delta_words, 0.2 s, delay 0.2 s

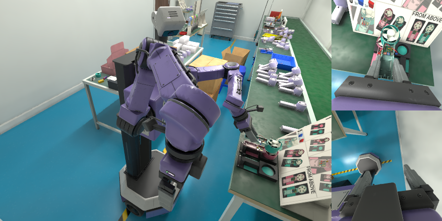R 45 377 210, 0 100 0, -50 0 -87, 94. L 463 599 588, 62 73 -28, -41 1 -91, 35. Base. Camera 720, 3 61 79, 100 -5 0

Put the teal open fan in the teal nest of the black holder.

R right 0 tipaway 0 L left 34 down 6 near 69 tipnear 1 cw 2 close 10 B500500500
